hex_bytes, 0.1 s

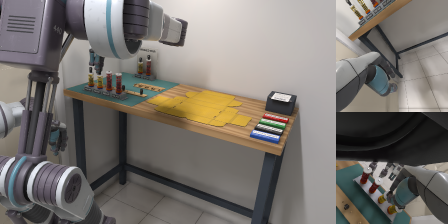R -329 353 1449, 0 100 0, -21 0 -98, 4, tips 22 41 153, 24 75 155, 8 55 93. L -443 645 1131, 0 100 0, -19 0 -98, 20, tips 22 -38 153, 30 -78 154, 6 -78 154. Base. Camera 1333, 2 36 93, 100 -6 0

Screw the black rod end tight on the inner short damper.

7FE7FA7FE7FB7FF86EFF17FF80F8008027F1800800800800800800800800800800D49800800800800800800800800800800800800
